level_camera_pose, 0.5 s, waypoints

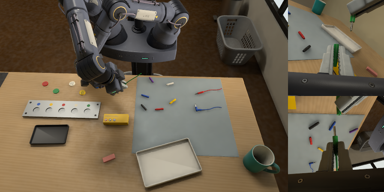R -85 654 534, 37 85 38, -28 -29 91, 7. L -126 727 568, 76 4 -65, -58 -42 -70, 8. Camera 825, 0 81 59, 100 0 0
R479664383537585538472471591007 L468682392576504435442458430008

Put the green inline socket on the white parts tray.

R459672371566571525477487596000 L476682382575519436446462425000
